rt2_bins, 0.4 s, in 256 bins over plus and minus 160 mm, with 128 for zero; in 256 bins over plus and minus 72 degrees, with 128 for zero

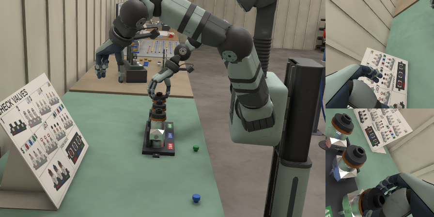R 411 -129 141, 0 -1 -100, 86 50 -1, 45, tips 13 11 104, 18 68 105, 4 69 105, -11 64 102. L 503 347 315, -1 0 -100, -82 57 1, 66, tips 13 0 105, 20 -79 106, 5 -78 106, -8 -34 55. Base. Camera 258 1372 547, 9 -95 -29, -99 -11 5

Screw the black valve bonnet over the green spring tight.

0 130 129 129 129 127 49 160 128 128 128 128 128 128 128 128 128 128 128 128 128 129 128 128 128 128 46 128 128 128 128 128 128 128 128 128 128 128 128 128 128 128
